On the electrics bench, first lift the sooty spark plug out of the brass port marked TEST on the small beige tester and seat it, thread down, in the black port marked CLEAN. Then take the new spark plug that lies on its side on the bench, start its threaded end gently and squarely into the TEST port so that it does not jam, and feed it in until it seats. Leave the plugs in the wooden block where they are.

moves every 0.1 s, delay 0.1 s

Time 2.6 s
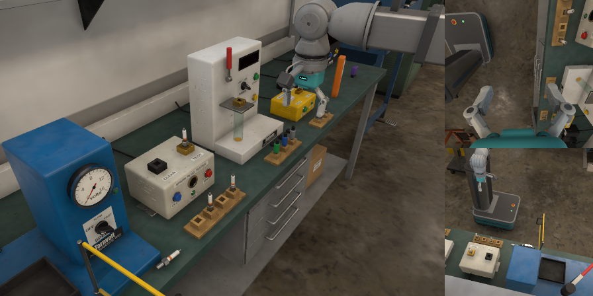C534 R545586415500600500421500561070e566537403

hold
R496500503501503501500
R490500507502507503500
R478499517505515507500
R466498526507523511500
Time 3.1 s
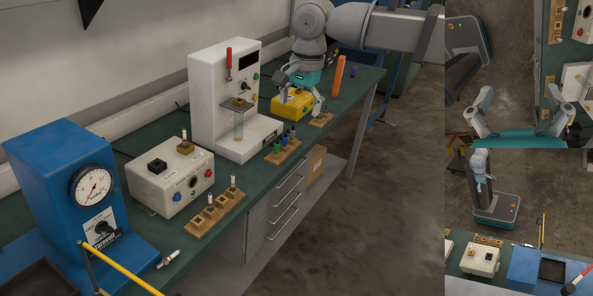C534 R542586418497600502426496567070e565537403

R457496532507529515500
R453494535507531518500
R452491535505532520500
R452489535504531522500
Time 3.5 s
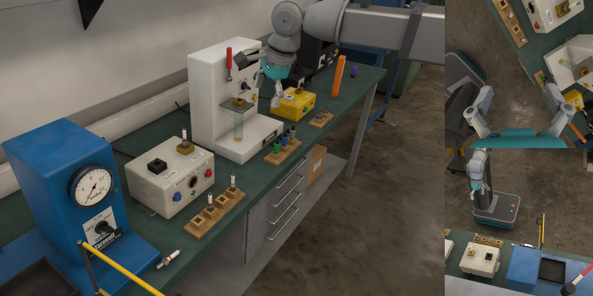C534 R523584432478596518464475590070e556537409

R452487535502530523500
R453484535501529525500
R454482533499528526500
R455481531497526527500
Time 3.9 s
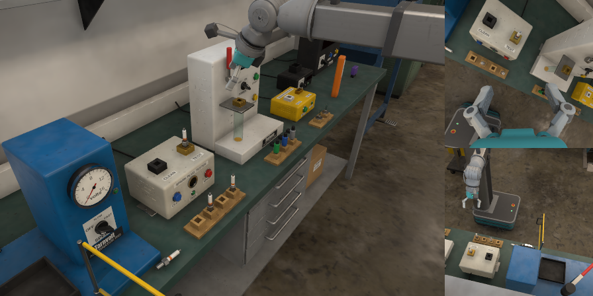C534 R502578447458584534517470594070e545537417

R456479530496524528500
R460479527495521527500
R469482521495516522500
R479486514497510516500
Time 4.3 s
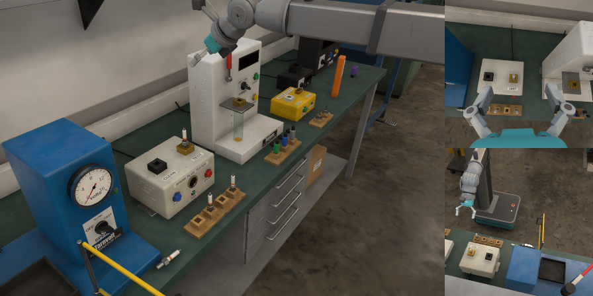C534 R484570459442568546555492583070e535537423

R489491507499505509500
hold
R500499500
R500500500500500500500
R500500500
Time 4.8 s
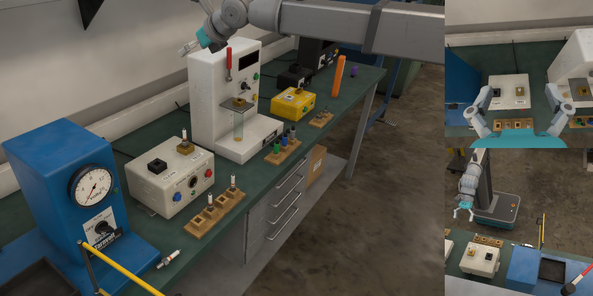C534 R480567462438562548562500579070e532537426

R500501499
R500504499e500505500
R500509500e500509500
R500514500e500514501
R500518500e500518500
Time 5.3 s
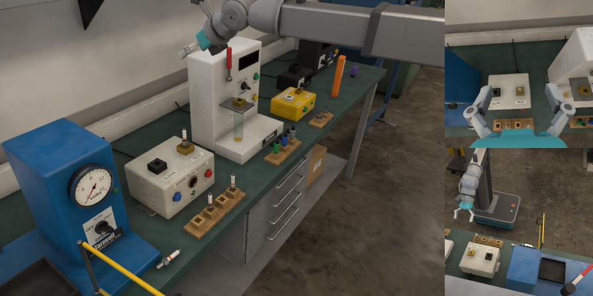C534 R480569462438562548562500579070e532539426

R500521500e500520501
R500525500e499522501
R500529500e498522502
R500528500e498522502
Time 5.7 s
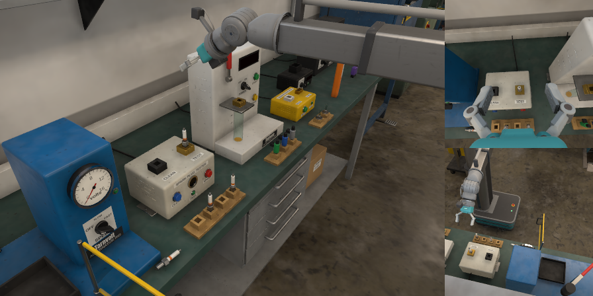C534 R480578462438562548562500579070e532548426

R500525500e500522501
R500525500e500522500
R500525500e500522500
R500525500e500522500
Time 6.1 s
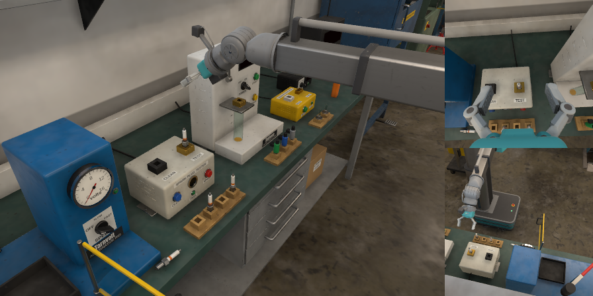C534 R480589462439563548562500579070e531558426

R500525500e500522500
R500525500e500522500
R500525500e500522500
R500525499e500522500
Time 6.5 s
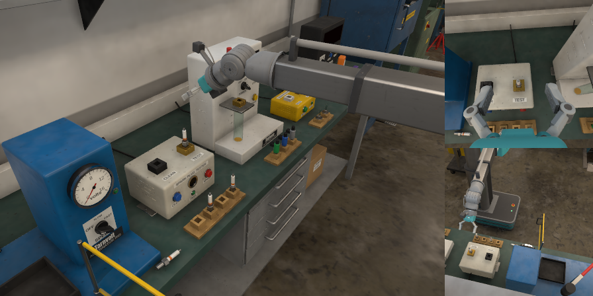C534 R480599462439563548562500579070e531568426

R500525499e500522500
R500526500e499522501
R500526500e499522501
R500525500e500522500
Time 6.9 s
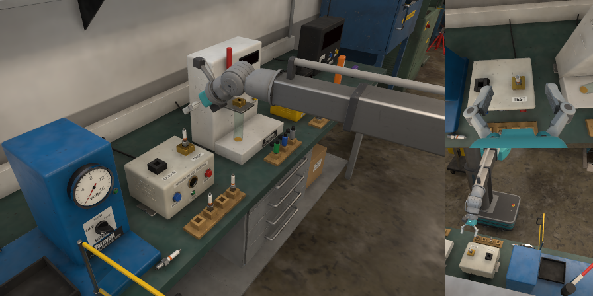C534 R480609462439563548562500579070e531578426

R500525500e500522500
R500525500e500522500
R500526500e500522501
R500526500e500522500
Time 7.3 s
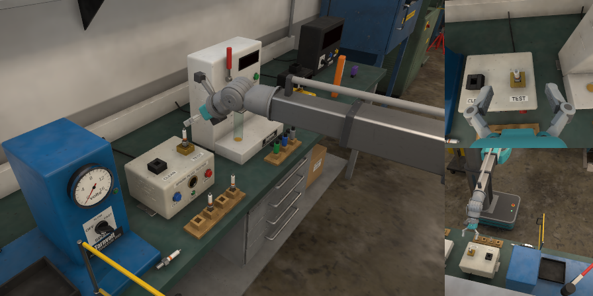C534 R480619462439563548562500579070e531588426

R500526500e500522500
R500525500e500522500
R500522500e501522499
R500519500e502522499
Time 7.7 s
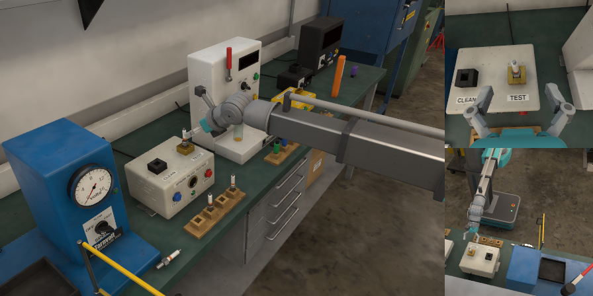C534 R480629462439563548562500579070e531598426

R500513500e501515499
R500507499e500508500
hold
R500500500
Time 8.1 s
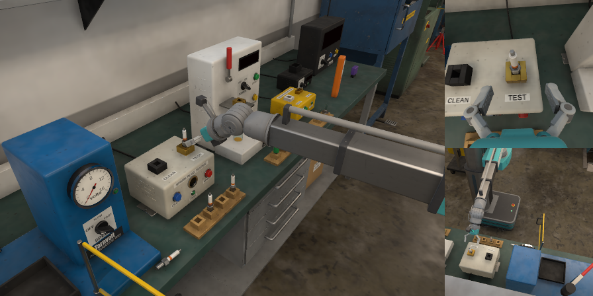C534 R480635462438562548562500579070e532605426

hold
hold
R500500500500500500495
R498500501
R496500502500500500483
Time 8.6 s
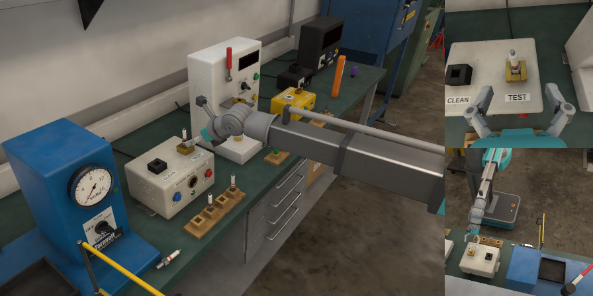C534 R480635462438562548562500579069e532605426

R492500504
R489500506500500500477
R487500507
R486499507500500501483
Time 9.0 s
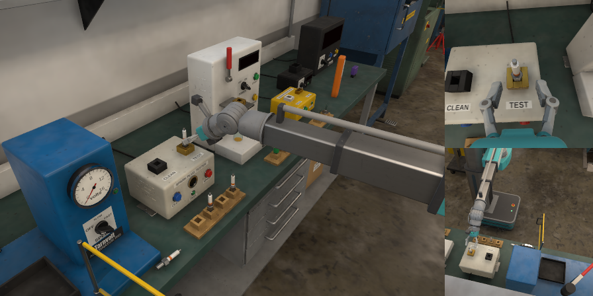C534 R476635464438562548562500579043e528605427

R487499508
R489500508500500500493
R492500506
R495500504
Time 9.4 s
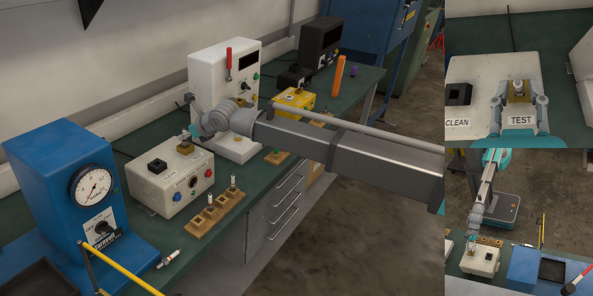C534 R470635467438562548562500579028e523605431

hold
R499500500500500500472
hold
hold
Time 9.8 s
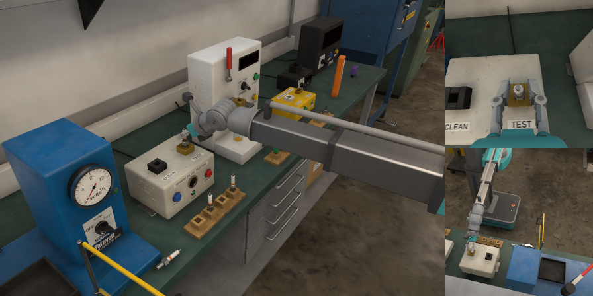C534 R469635468438562548562500579022e522605432

hold
hold
hold
hold
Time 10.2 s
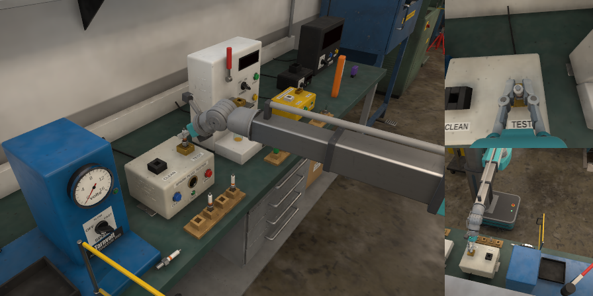C534 R469635468438562548562500579010e521605432

hold
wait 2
R500497500
R500491500e500491500
R500484500e500484500
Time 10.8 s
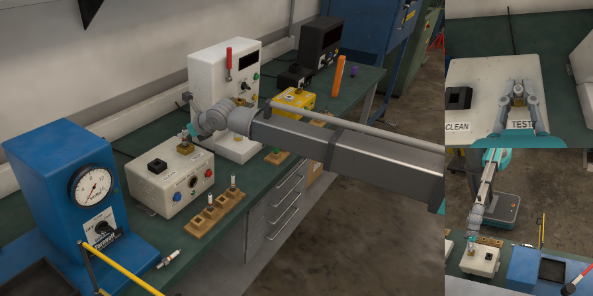C534 R469634468438562548562500579010e521604432

R500480500e500481500
R500483500e500483500
R500490500e500491500
R500497500
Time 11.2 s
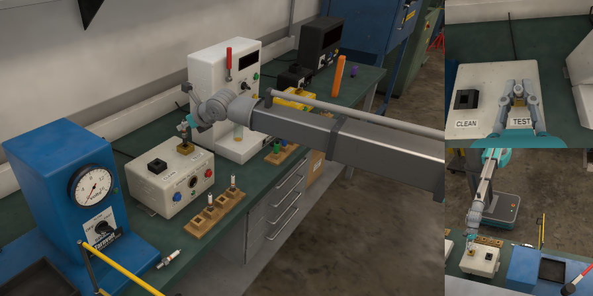C534 R469627468438562548562500579010e521597432

hold
hold
hold
R495500493
R489500485
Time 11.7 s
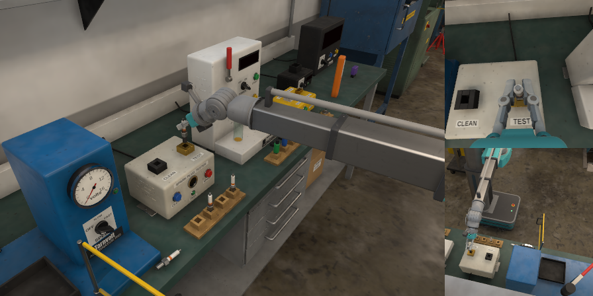C534 R469627468438562548562500579010e521597432

R480500474
R474500466
R470500461
R470500463
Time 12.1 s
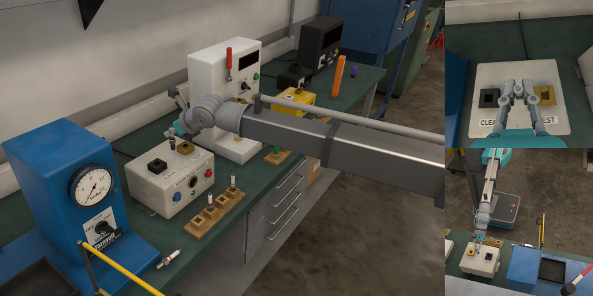C534 R460627456438562548562500579010e514597423

R478500472
R486500481
R493499491
R498500498
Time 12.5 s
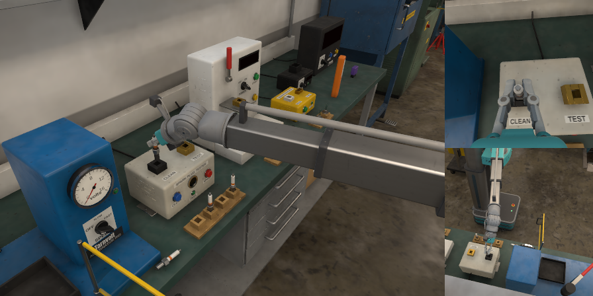C534 R451627444438562548562500579010e505597412

hold
hold
hold
R500504500e500505500
R500510500e500510500
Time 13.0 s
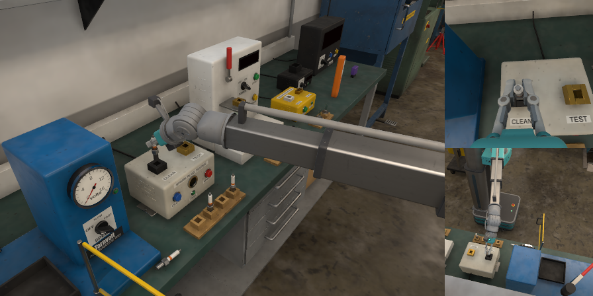C534 R451627444438562548562500579010e505597411

R500512500e500512500
R500508500e500508500
hold
hold
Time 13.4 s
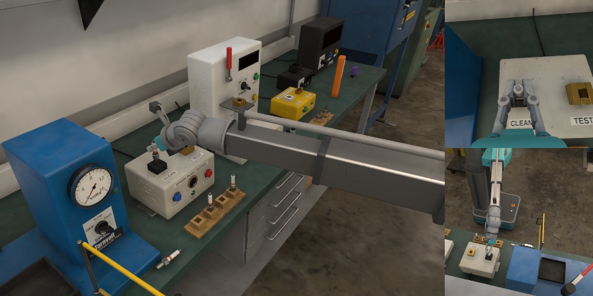C534 R451631444438562548562500579010e505601411

hold
R500502500
R500507500e500508500
R500512500e500512500
R500511500e500512500
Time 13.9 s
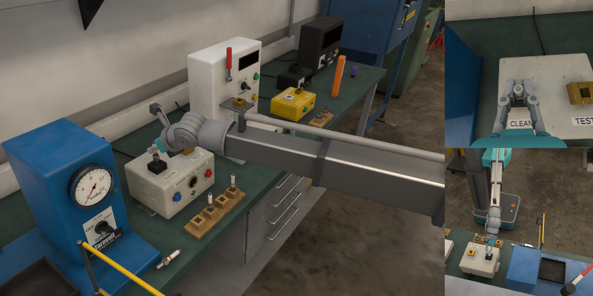C534 R451633444438562548562500579010e505602411

R500506500e500506500
hold
R499500500500500500500
hold
hold
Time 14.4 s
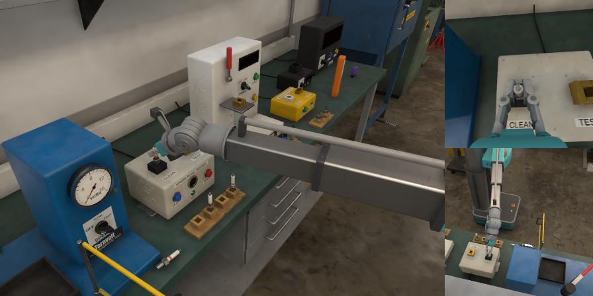C534 R451635444438561549562500579010e505605411

R499500501500500500524
hold
hold
hold
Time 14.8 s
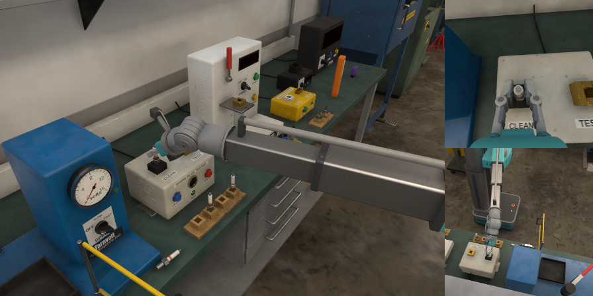C534 R451635445438561549562500579019e505605411

hold
hold
R501500499
R505500496
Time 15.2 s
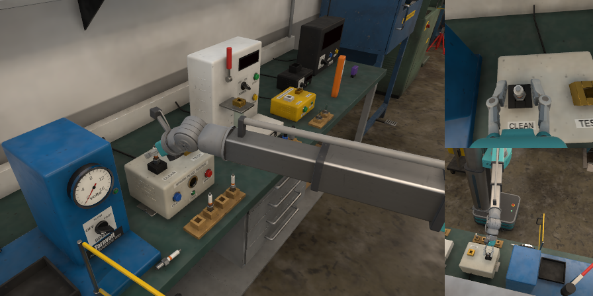C534 R451635445438561549562500579034e505605411

R510500491499500500500
R517501486497502501500
R522504479492504502500
R525509474484509503500
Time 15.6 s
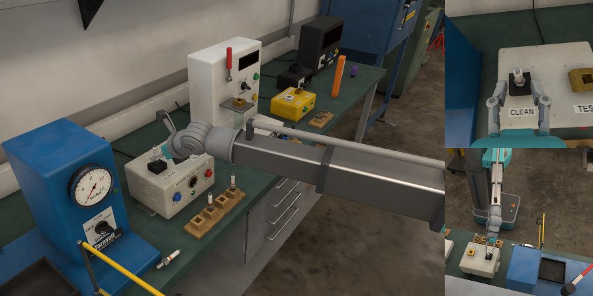C534 R456636440438562548563504577034e509605408

R523512471476514505500
R517515471470517505500
R513517470466519504500
R509516472465521503500
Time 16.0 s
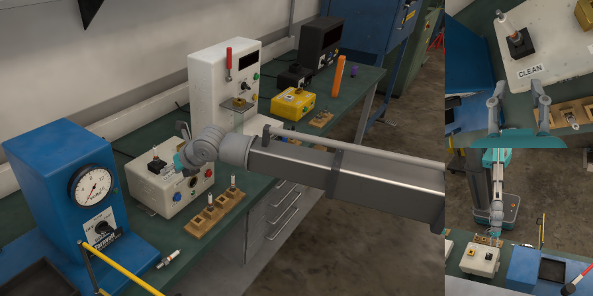C534 R465641427442574535576534555034e517605402

R506513472465521502500
R505511471465521500500
R505509470466521498500
R506506468466521496500
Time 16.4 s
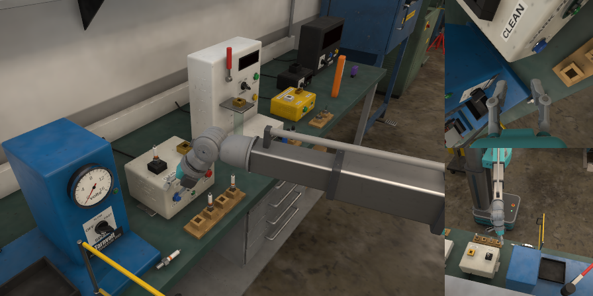C534 R469647415448585510586552505034e517605401

R505503468467520495500
R505501469468519493500
R502498471468519492500
R499495474469518490500
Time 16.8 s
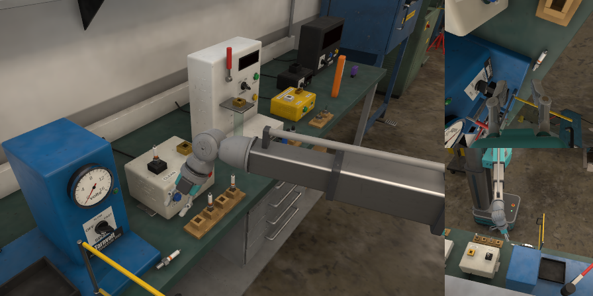C534 R471648400455587482583534456034e517605400

R495493480472516490500
R494493487479511492500
R496495493487506494500
R498497498494503497500
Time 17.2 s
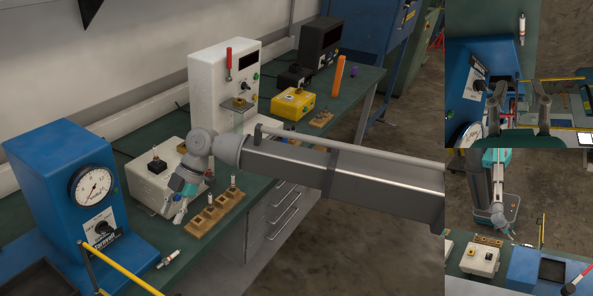C534 R469645393460583460574503433034e513605403

R498499500
hold
hold
hold
R500505501e500505500
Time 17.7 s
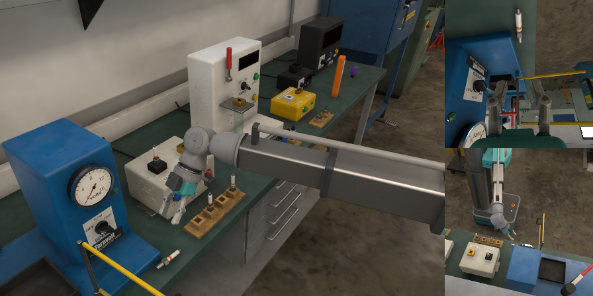C534 R469645392461582458573500431034e511605404

R500512501e500512500
R500520500e500518499
R500525500e499522498
R500528500e498522498
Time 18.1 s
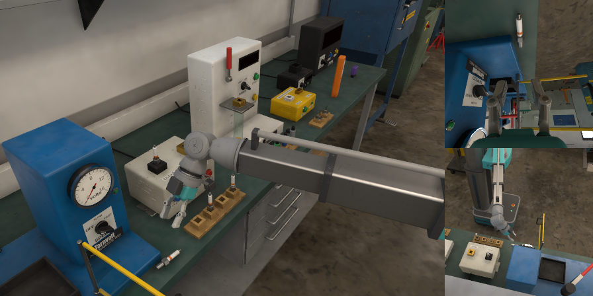C534 R469650393461582458573500431034e511610404

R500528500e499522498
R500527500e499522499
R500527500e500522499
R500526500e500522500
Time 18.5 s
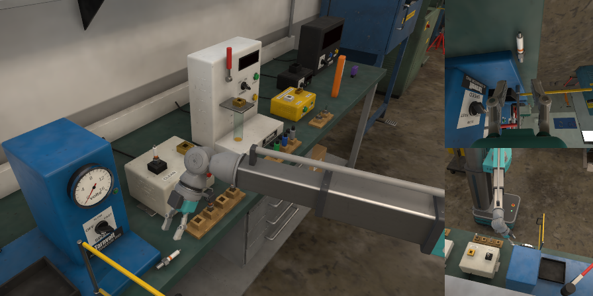C534 R469660393462583459573500431034e511620403

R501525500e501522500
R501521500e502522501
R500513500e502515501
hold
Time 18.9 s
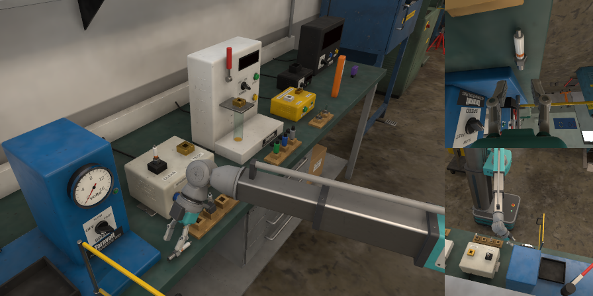C534 R469670392461582459573500431034e511630404

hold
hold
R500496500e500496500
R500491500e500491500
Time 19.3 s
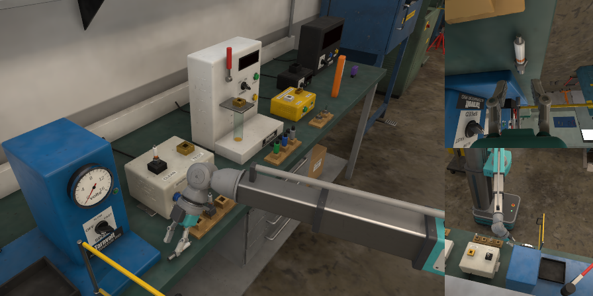C534 R469671393461582458573500431034e512631404

R500488500e500488500
R500491500e500491500
hold
hold
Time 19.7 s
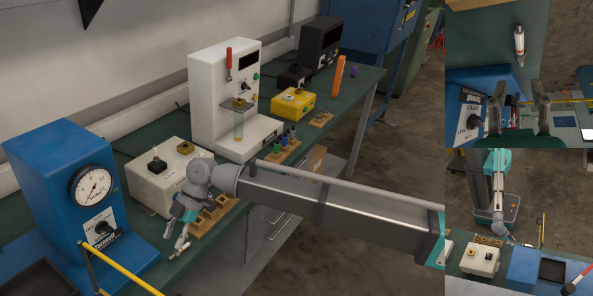C534 R469667393461582458573500431034e511627404

R502502501501500499500
R506504504503500497500
R510507509506500495500
R514509510507499493500
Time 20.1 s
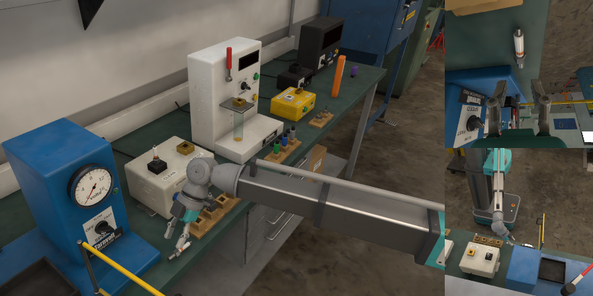C534 R470668393462584460573500431034e512627404

R514508510507499493500
R508505508505500496500
hold
hold
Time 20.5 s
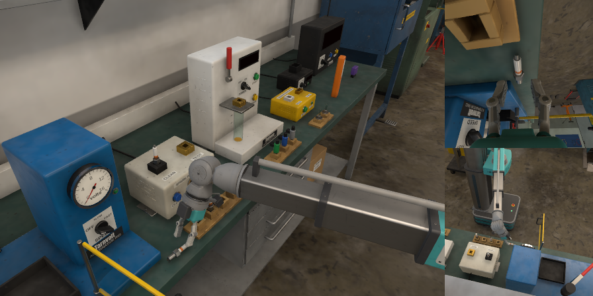C534 R475671398470590468573500432034e513627404

hold
R500502499
R500509499e500509500
R500516499e500516500
R500519500e500519500
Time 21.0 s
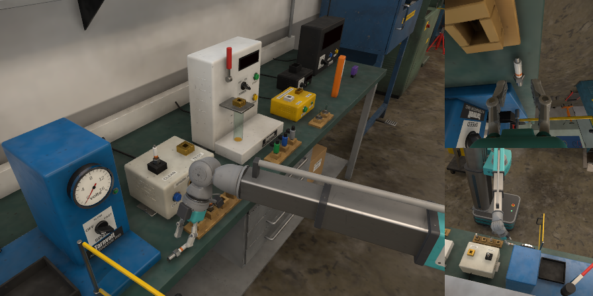C534 R475673397470590468573500432034e513629404

R500516500e500516501
R500509500e500509501
R500502500
hold
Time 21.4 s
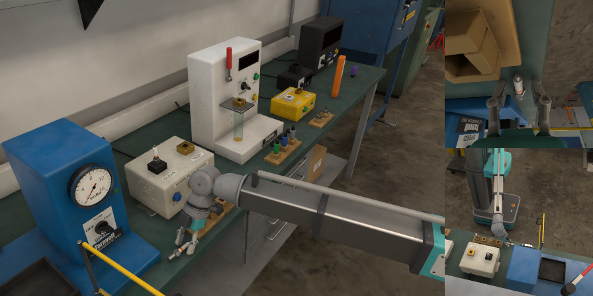C534 R475679397470590468573500432034e513635404

hold
hold
R500499500500500500466
hold
R500500500
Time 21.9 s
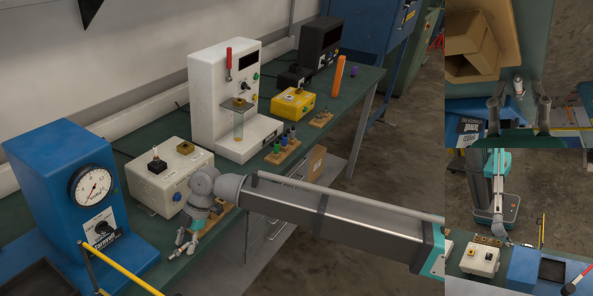C534 R475679397470590468573500432033e513635404

hold
hold
hold
hold
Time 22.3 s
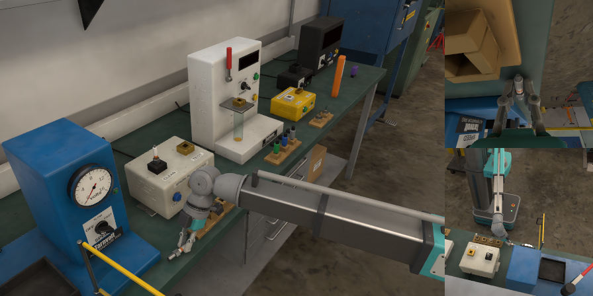C534 R475679397470590468573500432011e513635404

hold
hold
hold
R500499500
R500494500e500495500
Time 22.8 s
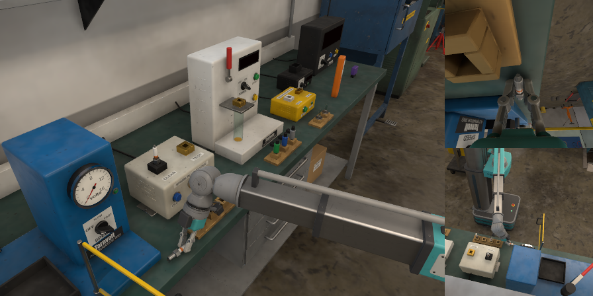C534 R475679397470590468573500432010e513635404

R500487500e500487500
R500479500e500481501
R500474500e501478502
R500470500e502478502
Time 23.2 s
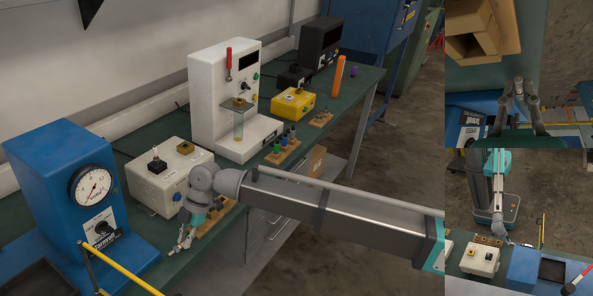C534 R475674397470590468573500432010e513630404

R500471500e501478502
R500473500e500479501
R500473500e500478500
R500473499e500478500
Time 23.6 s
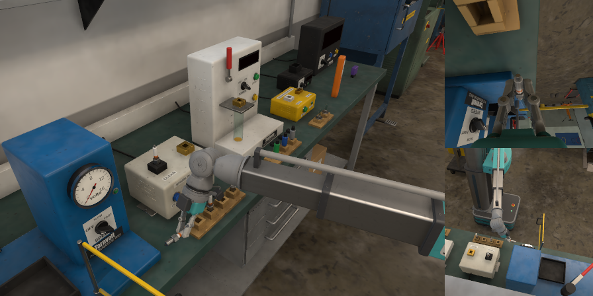C534 R475664398469589467573500432010e514620404

R500473499e500478500
R500475500e499478500
R500480500e498479499
R500488500e498488499
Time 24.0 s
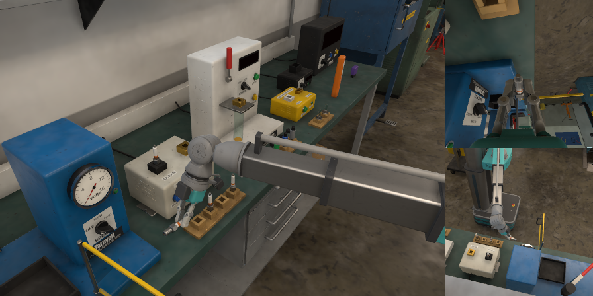C534 R475654397469589467573500432010e513610404

hold
hold
hold
hold
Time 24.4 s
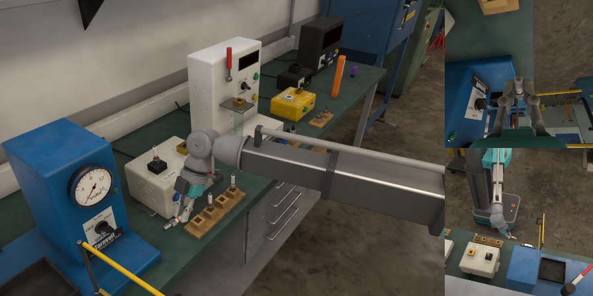C534 R475651397470590468573500432010e513607404

R500500504503497503500
R502501511508494506500
R505501520515490509500
R507500527522485512500
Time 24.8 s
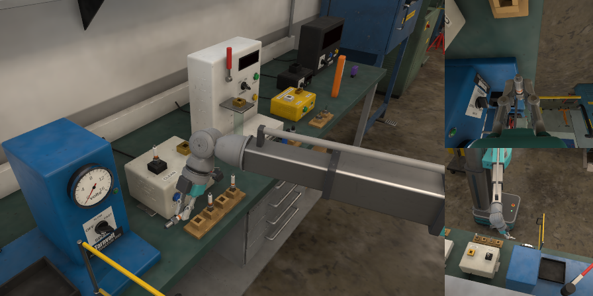C534 R475651401466590474577510437010e514607404

R509498532527482513500
R509495533529481513500
R510493534531480511500
R510490534533480509500
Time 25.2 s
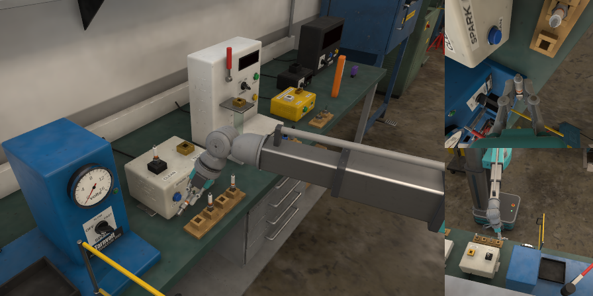C534 R479650415453588499585545471010e524607405

R512488531533480507500
R513485530534480505500
R513482530535481504500
R514480528536481502500
